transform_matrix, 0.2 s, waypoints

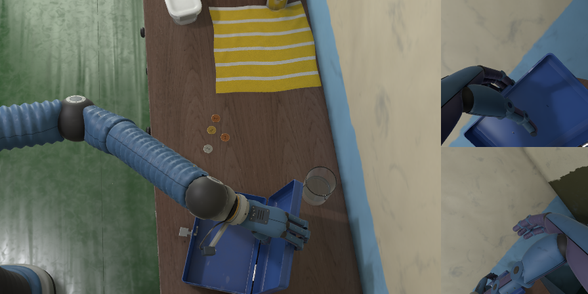R 638 -274 443, 73 69 -3, 69 -73 -4, 116, tips 15 -27 139, 23 111 142, 6 111 142, -11 111 137. L 979 -8 180, 38 -12 -92, -88 27 -39, 64, tips 15 -2 143, 23 -80 142, 6 -81 142, -10 -82 137. Camera 761 -330 1484, 8 40 -91, 99 -10 4
right matrix: 0.047 0.685 0.727 0.638 -0.009 -0.727 0.686 -0.274 0.999 -0.039 -0.028 0.443; gripper: 0.116; thumb: 0.015 -0.027 0.139; index: 0.023 0.111 0.142; middle: 0.006 0.111 0.142; ring: -0.011 0.111 0.137
left matrix: -0.296 -0.878 0.377 0.979 -0.955 0.272 -0.116 -0.008 -0.001 -0.394 -0.919 0.180; gripper: 0.064; thumb: 0.015 -0.002 0.143; index: 0.023 -0.080 0.142; middle: 0.006 -0.081 0.142; ring: -0.010 -0.082 0.137

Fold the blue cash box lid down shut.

right matrix: 0.047 0.685 0.727 0.638 -0.008 -0.727 0.686 -0.274 0.999 -0.038 -0.028 0.442
left matrix: -0.296 -0.868 0.399 0.963 -0.955 0.268 -0.126 -0.003 0.003 -0.418 -0.908 0.190; gripper: 0.062; thumb: 0.015 -0.003 0.143; index: 0.024 -0.080 0.142; middle: 0.006 -0.080 0.142; ring: -0.010 -0.078 0.137
